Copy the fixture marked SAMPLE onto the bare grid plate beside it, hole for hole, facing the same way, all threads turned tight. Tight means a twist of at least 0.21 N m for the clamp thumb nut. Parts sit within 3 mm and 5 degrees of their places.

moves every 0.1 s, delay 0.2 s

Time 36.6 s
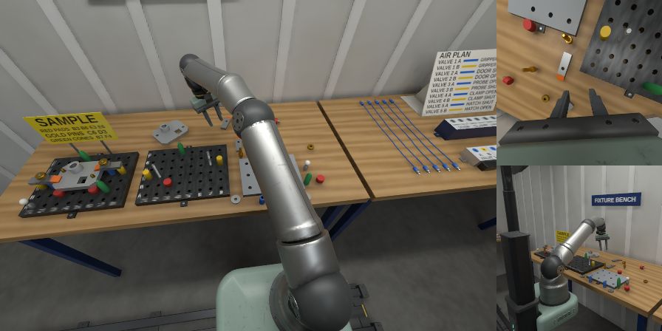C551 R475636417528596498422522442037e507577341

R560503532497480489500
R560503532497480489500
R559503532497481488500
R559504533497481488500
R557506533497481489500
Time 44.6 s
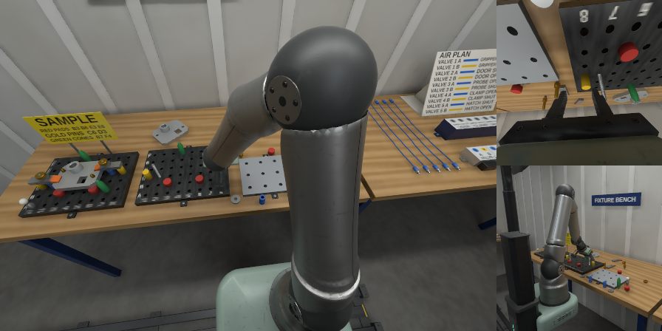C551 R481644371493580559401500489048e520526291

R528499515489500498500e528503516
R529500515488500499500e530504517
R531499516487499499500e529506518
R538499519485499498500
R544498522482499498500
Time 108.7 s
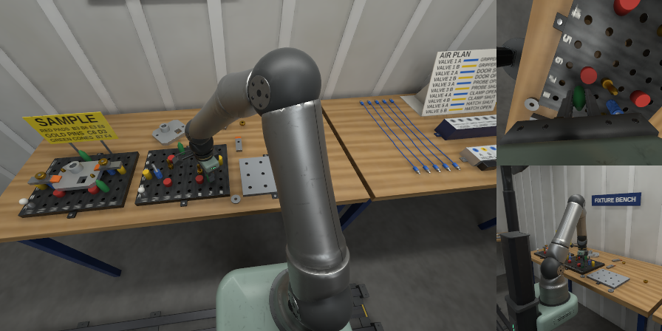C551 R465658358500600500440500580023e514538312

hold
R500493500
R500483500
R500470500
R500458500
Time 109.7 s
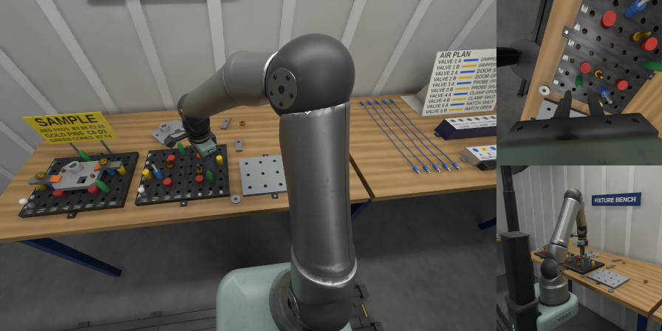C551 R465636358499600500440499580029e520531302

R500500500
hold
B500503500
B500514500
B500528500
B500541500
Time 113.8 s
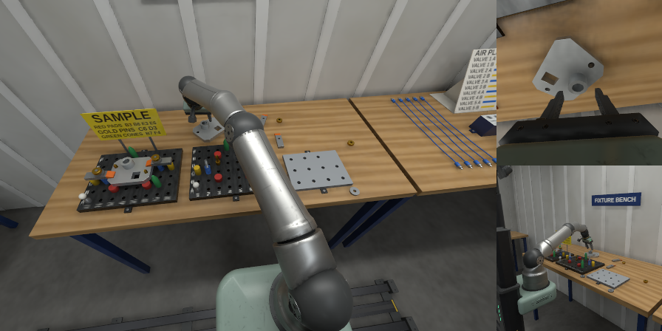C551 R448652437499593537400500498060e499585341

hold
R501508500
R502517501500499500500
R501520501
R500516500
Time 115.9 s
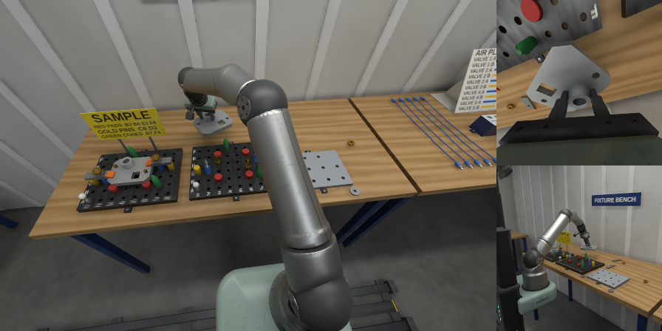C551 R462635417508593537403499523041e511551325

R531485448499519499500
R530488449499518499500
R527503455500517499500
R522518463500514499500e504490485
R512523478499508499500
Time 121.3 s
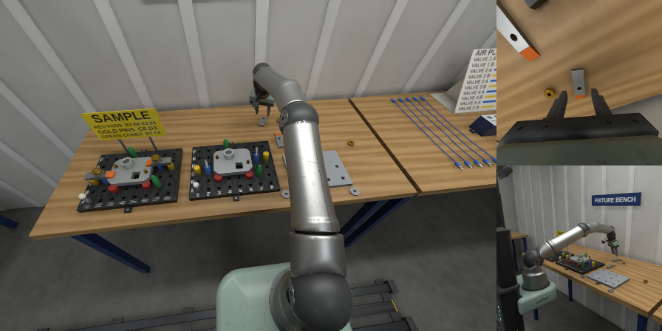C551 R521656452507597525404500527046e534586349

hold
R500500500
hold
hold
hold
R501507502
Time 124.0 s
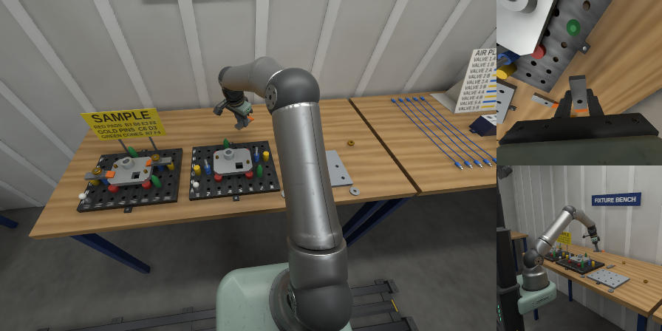C551 R493640413518597518432499573028e520551328

R463487449499520499500
R463487449500520499500
R463488450500520500500
R463489450499520500500
R464496452499519500500
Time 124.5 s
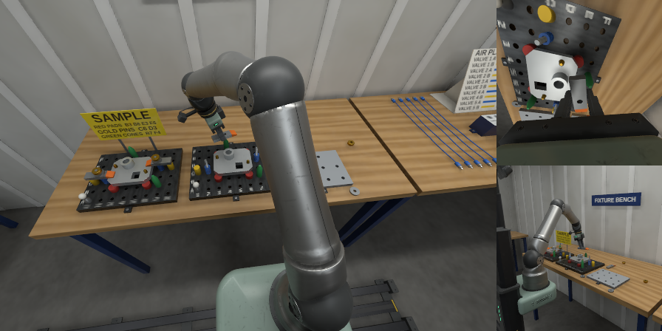C551 R472634385524597510464499593028e509541313

R467505457500518500500e486498489
R480514473500511500500
R493519490
R499514498
R499506500
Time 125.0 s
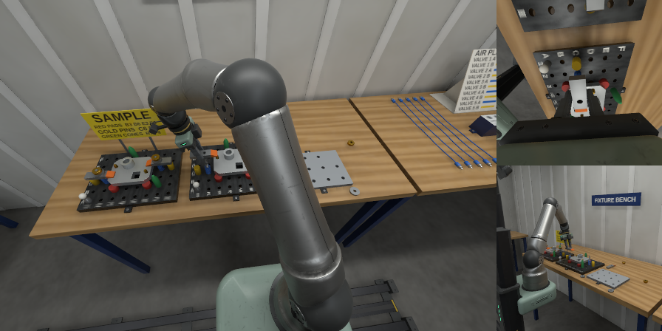C551 R459638367525597503488500599028e502541309

hold
hold
hold
R500503500
R500506500
R500507500
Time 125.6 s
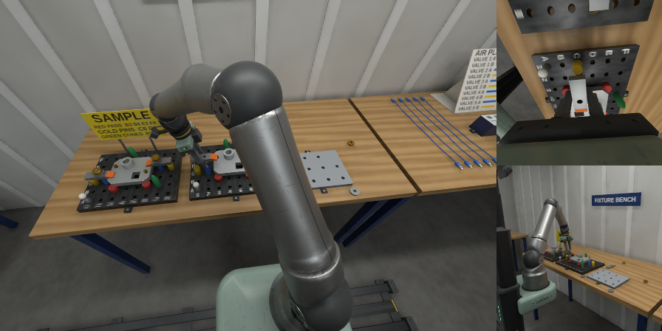C551 R459640367525597503488500599028e501541309

R500506500
R500504500
hold
hold
hold
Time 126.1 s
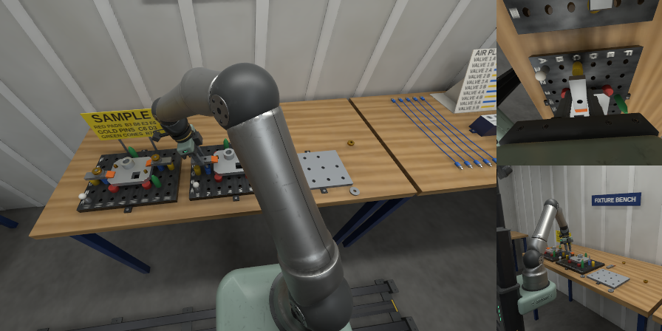C551 R459643367525597503488500599028e501542310

R500508500
R500516500
R500517500
R500513499
R500507499
R499503500500500500510
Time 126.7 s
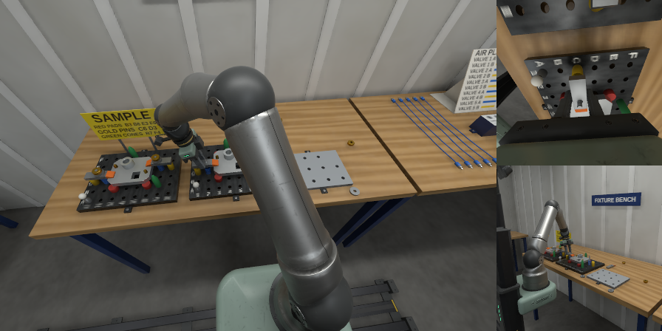C551 R459650367525597503488500599028e499545312

R500501500500500500507
hold
hold
R500500500
hold
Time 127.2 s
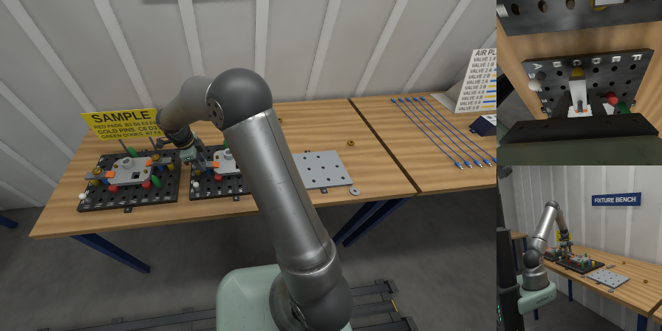C551 R459651367525597503488500599035e499545312

hold
R501489501
R505477503500499500500
R516469511500492501500
R529470520499484502511
R539482526498478504500
R545496530498474504500
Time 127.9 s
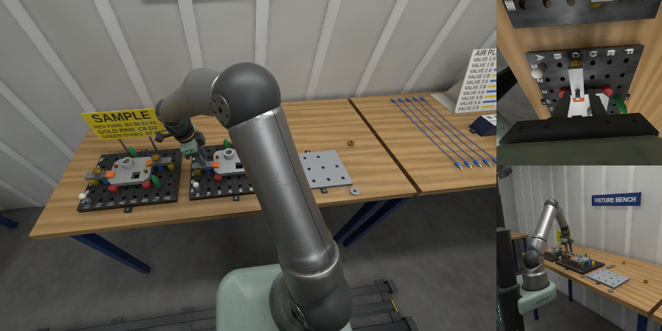C551 R464641371524597505479500598035e506539309

R548504532498472504500e535497511
R548506532497472504500e536500513
R549505532497473503500e535503514
R548505531497473503500
R548505531497473503500
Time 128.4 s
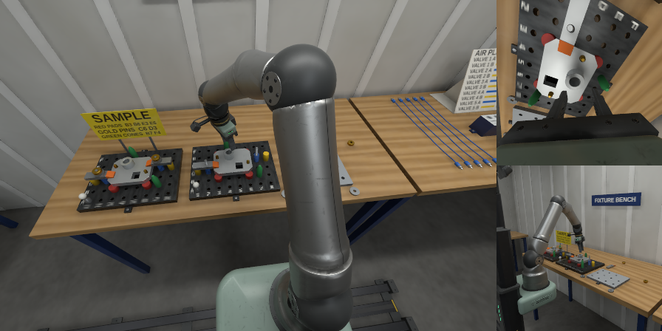C551 R489640387512599510434500575046e525538315

R549505531496473502500
R548506530496473502500
R548506530496473502500
R549506530496472501500
R547510530496472501500
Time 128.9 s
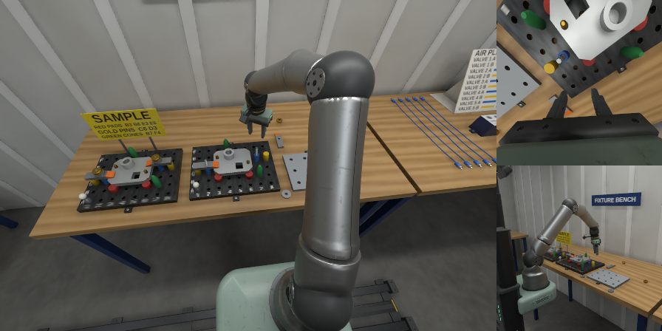C551 R516643405503600507406500533046e544546325

R540522525496477501500e527534523
R532534519497483500500e520534521
R517533510499491499500e510524514
R505525504e503513508
R501513501e500505503
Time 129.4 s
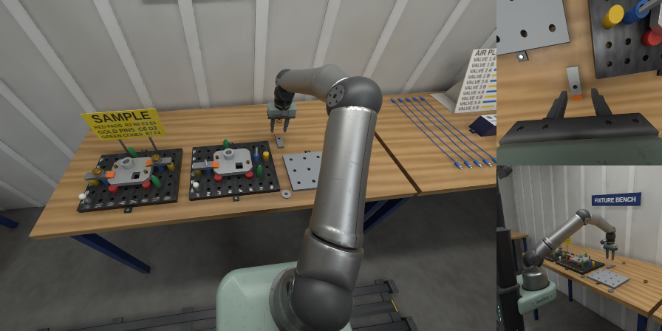C551 R538654418500600500400500491046e556563336

R500505500
hold
hold
hold
R500507500
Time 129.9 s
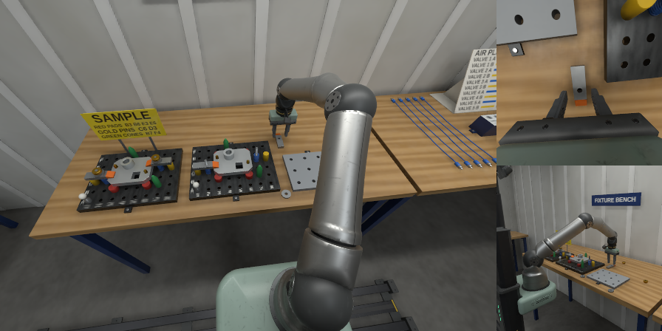C551 R539659418500600500400500491046e556564337

R499514500500500501500
R499516500
R500513500
R499508500
R499503500500500500460
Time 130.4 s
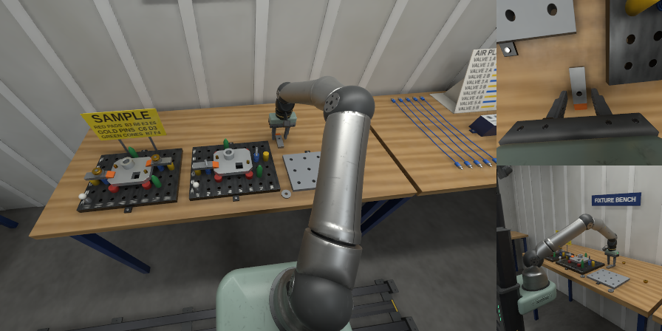C551 R538665418499600500400499491046e556567339

R500501500500500500460
R500500500500500500469
hold
R500498500
R499487499
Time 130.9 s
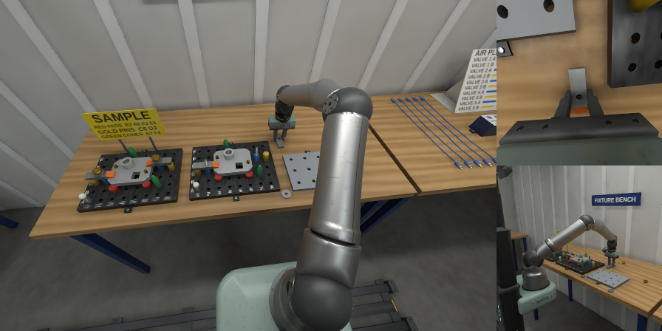C551 R538666418499600500400499491028e556568339

R498473497500498500500
R492463490500490500500
R486460483500479500500
R481466476500468500500
R478475471500459500500e506478480
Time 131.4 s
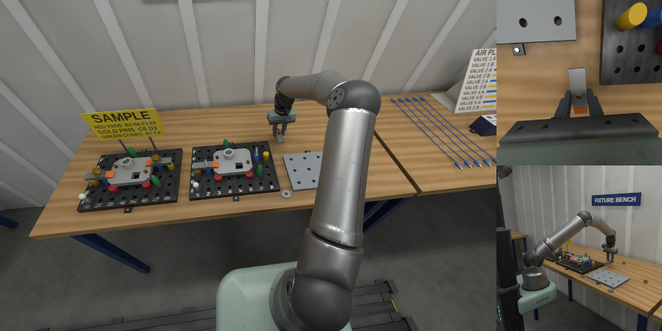C551 R535652414499600500403500474028e556558333

R475480468499456500500e507481481
R473481466499455500500e505481481
R473482466500455500500e503482481
R474483466500455500500e503484482
R475486468500456500500e504488485
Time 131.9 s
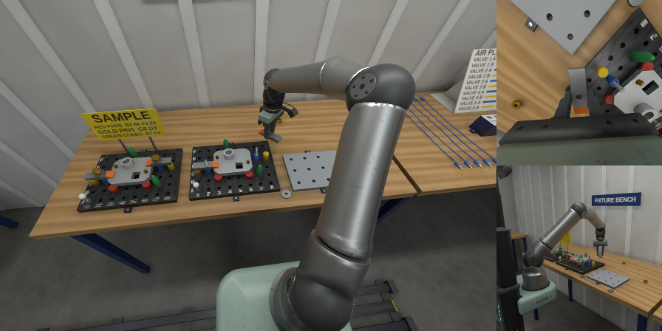C551 R521640396500600500455500411028e559547322

R477490471500459500500e504492489
R485502481499474500500
R493512491499489500500
R496512497
R498505498
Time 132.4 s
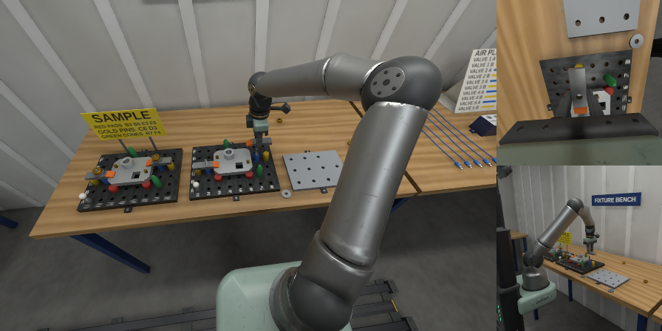C551 R511639384500600499512499401028e560543317

R500501499
R501500500
hold
hold
R500502500
R500506500
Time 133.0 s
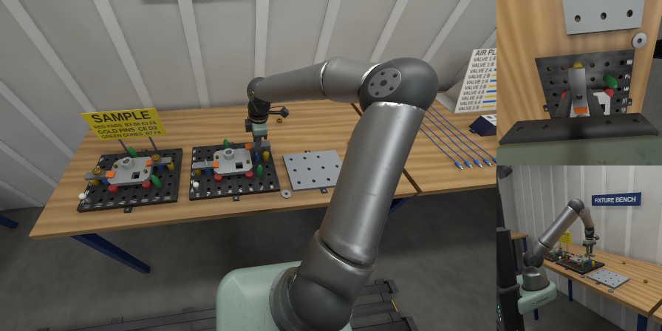C551 R511641383500600499512499401028e560544318

R500507500
R500506500
R500503500
hold
hold
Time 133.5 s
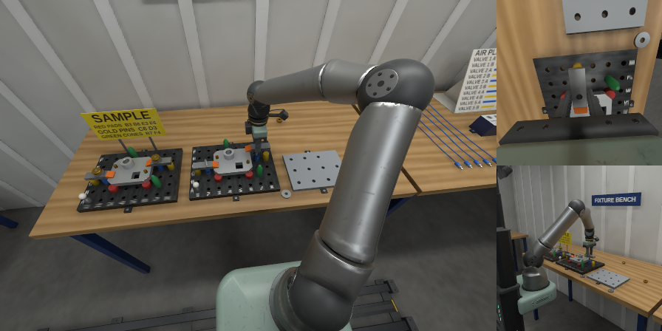C551 R511644383500600499512499401028e560545319

R500508500
R500517500
R500517500
R500512500
R500507500
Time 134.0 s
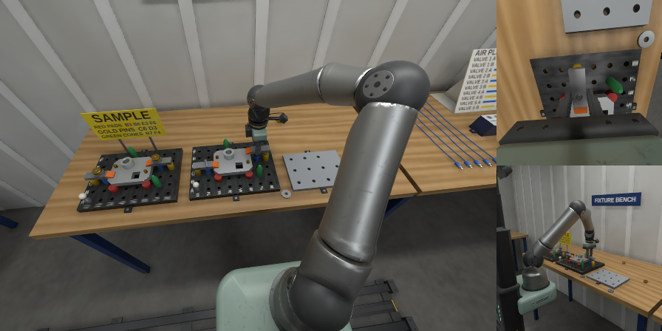C551 R511649383500600499512499401028e560547322

R500504500500500500510
R500501500500500500507
hold
hold
hold
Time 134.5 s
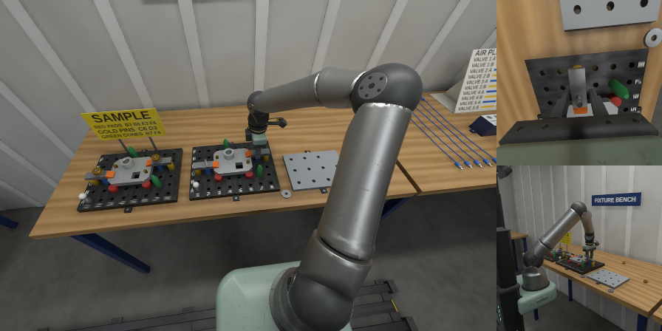C551 R511652383500600499512499401035e560548323

hold
R500489499
R502478496
R510470486
R518469475501500500519
R525479465e512474458
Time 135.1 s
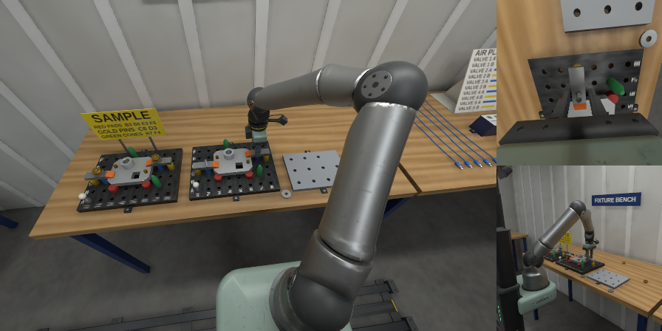C551 R512645382500600499512499401035e561543316

R530492457
R533502455
R532504454
R531510456
R529520460
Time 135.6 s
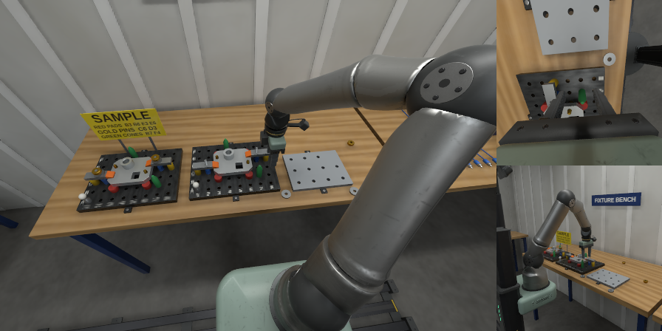C551 R527639360500600501512501401054e564529292

R521532471
R512541483
R505536493e512512523
R501524497e508510520
R500513499e502506511
